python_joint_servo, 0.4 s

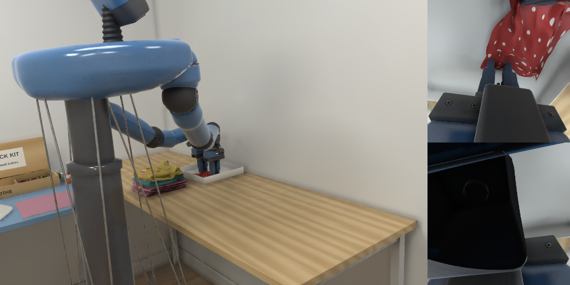R joints -24 51 42 0 -92 -43, 648 40 818, 1 1 -100, 92 -38 0, 17. L joints -7 49 45 0 -95 -105, 689 139 817, 0 -1 -100, -92 38 0, 17. Torso joints 598. Base. Camera -946 -984 1368, 83 53 -20, 52 -85 -7
right.servo_j([-0.420, 0.884, 0.735, 0.008, -1.610, -0.759])
right.gripper.move(0.017)
left.servo_j([-0.122, 0.854, 0.792, 0.006, -1.651, -1.839])
left.gripper.move(0.017)
torso.move(0.598)
base.move(0.000, 0.000, 0.000)

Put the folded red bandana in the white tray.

right.servo_j([-0.413, 0.909, 0.660, 0.009, -1.563, -0.767])
right.gripper.move(0.023)
left.servo_j([-0.123, 0.882, 0.717, 0.007, -1.605, -1.838])
left.gripper.move(0.023)
